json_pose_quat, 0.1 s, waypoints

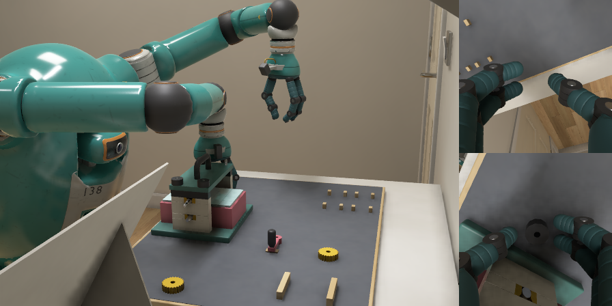R 319 182 829, 1 0 -100, 67 74 1, 36, tips 0 -27 146, 12 26 146, -12 26 147. L 442 317 1008, 0 0 -100, -95 31 0, 25, tips 0 22 146, 12 -20 147, -12 -21 147. Base. Camera 898 -932 1285, -42 87 -27, 90 43 -2
{"right": {"position": [0.319, 0.182, 0.829], "rotation": [0.002, 0.362, 0.932, 0.002], "gripper": 0.036, "thumb": [0.000, -0.027, 0.146], "index": [0.012, 0.026, 0.146], "middle": [-0.012, 0.026, 0.147]}, "left": {"position": [0.442, 0.317, 1.008], "rotation": [0.000, -0.588, 0.809, 0.000], "gripper": 0.025, "thumb": [0.000, 0.022, 0.146], "index": [0.012, -0.020, 0.147], "middle": [-0.012, -0.021, 0.147]}, "base": [0.000, 0.000, 0.000]}

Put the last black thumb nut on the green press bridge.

{"right": {"position": [0.319, 0.182, 0.830], "rotation": [-0.002, 0.362, 0.932, 0.001], "gripper": 0.027, "thumb": [0.000, -0.022, 0.146], "index": [0.012, 0.022, 0.146], "middle": [-0.012, 0.020, 0.147]}, "left": {"rotation": [-0.003, -0.588, 0.809, 0.000], "index": [0.012, -0.021, 0.146]}}
